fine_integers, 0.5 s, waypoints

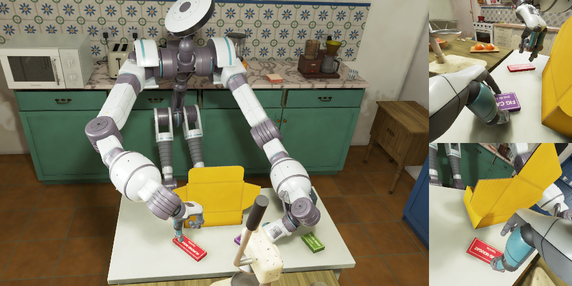R 832 -139 87, 3 4 -100, -51 86 2, 43, tips 21 14 153, 22 102 155, 9 54 93. L 882 83 19, -47 -31 -83, -54 84 -1, 30, tips 24 -24 154, 22 -93 155, 9 -56 79. Base. Camera 1706 -341 1034, -81 26 -53, 28 96 4
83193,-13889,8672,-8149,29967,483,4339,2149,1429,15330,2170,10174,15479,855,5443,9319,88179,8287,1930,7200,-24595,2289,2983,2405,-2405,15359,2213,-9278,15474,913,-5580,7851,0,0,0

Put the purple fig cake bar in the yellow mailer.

83577,-14000,7272,-8498,29821,280,4390,2139,1407,15329,2168,10157,15478,856,5446,9348,88060,8359,1507,7345,-24547,2454,1476,2188,-3672,15119,2266,-8064,15338,911,-5584,7843,2,-14,-2
